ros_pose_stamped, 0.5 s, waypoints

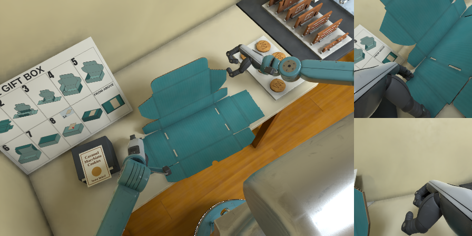R 579 -189 87, 31 81 -49, 95 -23 21, 3, tips 17 21 106, 20 35 72, 6 44 74. L 441 209 16, 2 0 -100, -98 19 -2, 91, tips 15 6 124, 21 -99 125, 4 -100 125. Base. Camera 130 179 900, 39 -14 -91, -47 -88 -6
right_pose: {position: {x: 0.5788, y: -0.1890, z: 0.0866}, orientation: {x: -0.645, y: -0.574, z: -0.446, w: 0.234}}
right_gripper: {position: 0.0030}
right_thumb: {thumb_x: 0.0168, thumb_y: 0.0215, thumb_z: 0.1064}
right_index: {index_x: 0.0198, index_y: 0.0350, index_z: 0.0723}
right_middle: {middle_x: 0.0062, middle_y: 0.0439, middle_z: 0.0739}
left_pose: {position: {x: 0.4407, y: 0.2086, z: 0.0159}, orientation: {x: -0.635, y: 0.773, z: -0.007, w: 0.007}}
left_gripper: {position: 0.0911}
left_thumb: {thumb_x: 0.0151, thumb_y: 0.0064, thumb_z: 0.1241}
left_index: {index_x: 0.0212, index_y: -0.0992, index_z: 0.1255}
left_middle: {middle_x: 0.0040, middle_y: -0.1002, middle_z: 0.1249}
base: {forward: 0.0000, left: 0.0000, turn_left: 0.000}

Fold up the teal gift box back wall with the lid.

right_pose: {position: {x: 0.5426, y: -0.1891, z: 0.0804}, orientation: {x: -0.561, y: -0.712, z: -0.399, w: 0.139}}
right_thumb: {thumb_x: 0.0167, thumb_y: 0.0212, thumb_z: 0.1065}
right_index: {index_x: 0.0191, index_y: 0.0356, index_z: 0.0716}
right_middle: {middle_x: 0.0062, middle_y: 0.0438, middle_z: 0.0745}
left_pose: {position: {x: 0.4380, y: 0.2067, z: 0.0308}, orientation: {x: -0.623, y: 0.782, z: 0.001, w: 0.000}}
left_gripper: {position: 0.0796}
left_thumb: {thumb_x: 0.0191, thumb_y: -0.0028, thumb_z: 0.1259}
left_index: {index_x: 0.0212, index_y: -0.0990, index_z: 0.1253}
left_middle: {middle_x: 0.0020, middle_y: -0.0971, middle_z: 0.1269}
